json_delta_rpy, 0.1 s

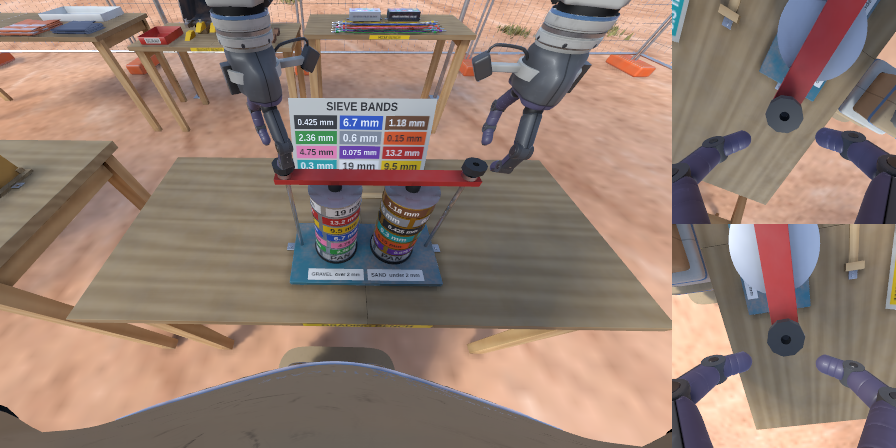R 417 -250 316, 0 0 -100, 98 -18 0, 56, tips 0 -36 134, 0 36 136. L 415 109 316, 0 1 -100, -85 -53 -1, 57, tips 0 36 135, 0 -37 136. Base. Camera 98 0 547, 59 1 -80, 2 -100 0

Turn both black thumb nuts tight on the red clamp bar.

{"right": {"position": {"x": -4.7, "y": -19.1, "z": 3.6}, "rotation": {"roll": 0.0, "pitch": -0.1, "yaw": 3.8}, "thumb": {"thumb_x": 0.0, "thumb_y": 0.3, "thumb_z": 1.3}}, "left": {"position": {"x": -4.5, "y": 19.4, "z": 3.5}, "rotation": {"roll": -0.1, "pitch": -0.1, "yaw": 3.8}, "grip": 0.44}}
